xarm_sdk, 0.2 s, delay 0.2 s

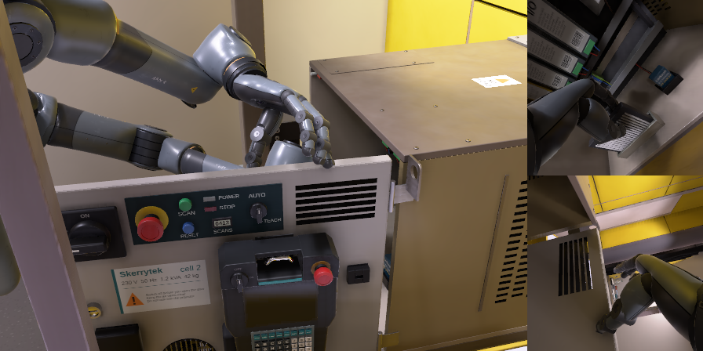R 537 -230 1127, -21 -69 -69, 70 -60 39, 96, tips 17 -9 122, 29 106 123, 6 107 125, -18 107 121. L 746 53 828, 23 27 -94, -97 10 -21, 23, tips 17 -23 124, 25 -62 125, 6 -62 124, -14 -62 121. Camera 395 -837 1456, 16 86 -48, 98 -21 -5
right.set_servo_cartesian([536.6, -230.0, 1127.2, 150.4, 37.7, 30.3])
right.set_gripper_position(850)
right.move_thumb(17.1, -9.2, 122.1)
right.move_index(29.1, 106.0, 123.5)
right.move_middle(5.6, 107.0, 124.6)
right.move_ring(-18.0, 106.8, 121.1)
left.set_servo_cartesian([745.8, 53.3, 827.7, -167.2, 16.5, -91.9])
left.set_gripper_position(202)
left.move_thumb(16.7, -22.7, 123.6)
left.move_index(24.9, -62.1, 124.9)
left.move_middle(5.6, -62.0, 124.4)
left.move_ring(-13.9, -62.0, 121.1)

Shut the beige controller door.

right.set_servo_cartesian([536.6, -230.8, 1126.8, 150.3, 37.7, 30.4])
right.move_thumb(17.0, -8.2, 122.1)
right.move_index(29.1, 105.9, 123.5)
left.set_servo_cartesian([745.8, 53.0, 827.8, -167.2, 16.5, -91.9])
left.set_gripper_position(626)
left.move_thumb(16.7, 1.9, 123.7)
left.move_index(27.9, -91.3, 125.0)
left.move_middle(5.6, -87.9, 125.5)
left.move_ring(-15.8, -86.1, 122.2)
